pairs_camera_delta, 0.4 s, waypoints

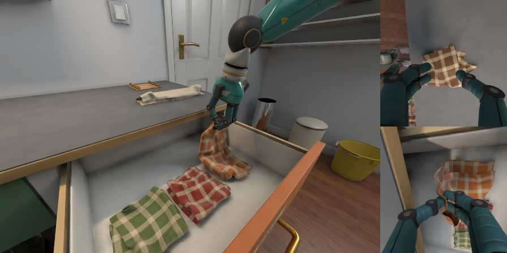R 85 -9 433, -14 78 61, 60 56 -57, 0, tips 0 -5 142, 12 7 145, -12 7 145. L -498 -13 145, -1 88 47, -64 -37 68, 44, tips 0 31 146, 12 -30 147, -12 -30 147. Base. Head -38 28. Camera 340, 0 -88 -47

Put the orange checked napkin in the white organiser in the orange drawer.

R: position x=-6 y=+20 z=+18 rotation rx=+1.8 ry=-0.7 rz=+1.2 thumb thumb_x=+0 thumb_y=+17 thumb_z=-9 index index_x=+0 index_y=-16 index_z=-8 middle middle_x=+0 middle_y=-15 middle_z=-7 | L: position x=+0 y=+0 z=+0 rotation rx=+0.0 ry=+0.1 rz=+0.1 grip=-1 thumb thumb_x=+0 thumb_y=+0 thumb_z=+0 index index_x=+0 index_y=+0 index_z=+0 middle middle_x=+0 middle_y=+0 middle_z=+0
